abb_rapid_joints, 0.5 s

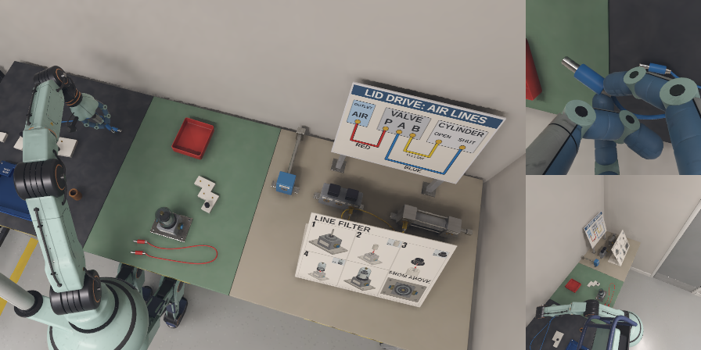R joints -26 26 67 -22 83 -30, 518 169 145, 4 -30 -95, 50 83 -24, 17, tips 0 28 103, 9 -5 140, -10 -4 141. Torso joints 154. Base. Camera -14 -581 1408, 37 11 -92, 28 -96 0
MoveAbsJ [-26.4,26.0,67.3,-21.7,82.7,-30.3], vmax, fine, tool0;
g_MoveTo 16.7;
Set_thumb [0.0,28.2,102.6];
Set_index [8.8,-4.7,139.8];
Set_middle [-10.1,-4.3,141.0];
Set_torso [154.0];
Set_base [0.0,0.0,0.0];

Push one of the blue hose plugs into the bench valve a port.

MoveAbsJ [-17.7,7.7,77.7,-17.2,73.4,-12.3], vmax, fine, tool0;
g_MoveTo 15.8;
Set_thumb [0.0,28.2,100.6];
Set_index [-6.2,-8.2,130.1];
Set_middle [5.8,-7.5,131.2];
Set_base [0.0,-0.1,0.0];
